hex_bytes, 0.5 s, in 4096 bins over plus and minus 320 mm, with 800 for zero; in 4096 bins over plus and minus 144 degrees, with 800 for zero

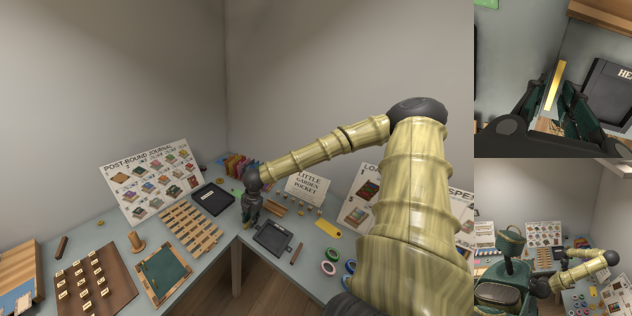R 60 603 484, -2 100 1, 76 2 -65, 29. Base. Head -29 30. Camera 634, 0 50 87, 100 0 0

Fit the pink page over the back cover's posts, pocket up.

84E7556727DD81F80EBEA801800801800800
